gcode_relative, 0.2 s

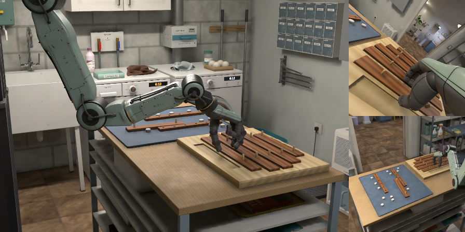R 655 -145 55, 8 -5 -100, 99 12 8, 44, tips 19 25 149, 30 88 150, 8 88 150, -13 52 68. Base. Camera 27 -1492 568, 30 92 -27, 95 -31 0

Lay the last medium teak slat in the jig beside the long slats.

G91 G1 X-5.4 Y14.3 Z21.9 A0.0 B0.0 C1.6 S45.1
M100 (index) 1.0 -1.0 -0.1
M100 (ring) 0.0 -2.1 3.0
